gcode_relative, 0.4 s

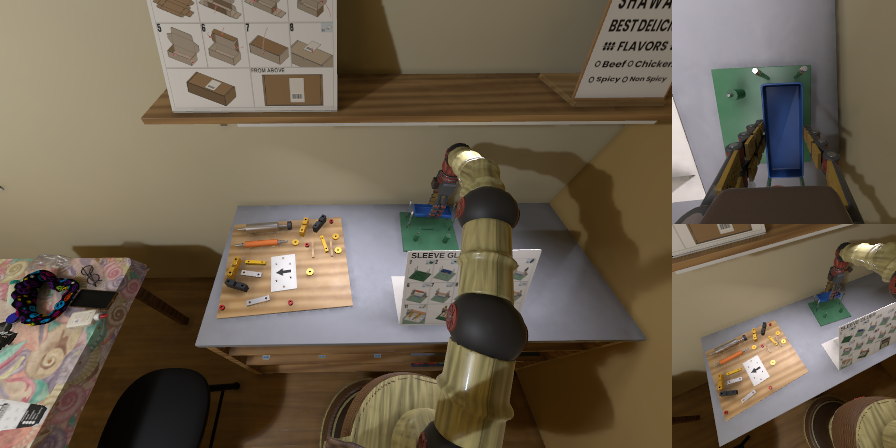R 844 -43 119, 0 1 -100, 99 15 0, 59. Base. Camera 57 208 932, 60 14 -79, 22 -98 0

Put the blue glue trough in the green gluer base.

G91 G1 X0.7 Y-0.5 Z-40.8 A0.0 B0.0 C0.0 S55.6
